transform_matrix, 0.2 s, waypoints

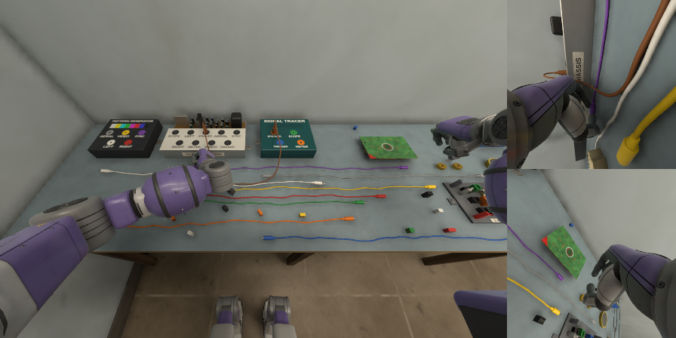R 476 -549 956, 0 -47 -88, 100 0 0, 8, tips 18 31 106, 18 64 107, 7 43 75, -10 40 66. L 517 224 808, 10 78 -62, -99 11 -2, 7, tips 18 -31 106, 18 -62 107, 6 -43 74, -10 -40 66. Base. Head 0 55. Camera 148 0 1325, 58 0 -82, 0 -100 0
right matrix: -0.002 1.000 0.003 0.476 0.881 0.003 -0.473 -0.549 -0.473 0.001 -0.881 0.956; gripper: 0.008; thumb: 0.018 0.031 0.106; index: 0.018 0.064 0.107; middle: 0.007 0.043 0.075; ring: -0.010 0.040 0.066
left matrix: -0.056 -0.993 0.100 0.517 -0.613 0.113 0.782 0.224 -0.788 -0.017 -0.616 0.808; gripper: 0.007; thumb: 0.018 -0.031 0.106; index: 0.018 -0.062 0.107; middle: 0.006 -0.043 0.074; ring: -0.010 -0.040 0.066
base: 0.000 0.000 0.000
head: 0.001 0.960

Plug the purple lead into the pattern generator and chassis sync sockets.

right matrix: -0.003 1.000 0.001 0.478 0.881 0.003 -0.473 -0.549 -0.473 -0.001 -0.881 0.955; thumb: 0.017 0.031 0.106; index: 0.018 0.065 0.107; ring: -0.010 0.040 0.065
left matrix: -0.060 -0.995 0.076 0.521 -0.612 0.096 0.785 0.225 -0.789 0.001 -0.615 0.802; gripper: 0.010; index: 0.017 -0.069 0.108; middle: 0.006 -0.044 0.074
head: 0.005 0.950
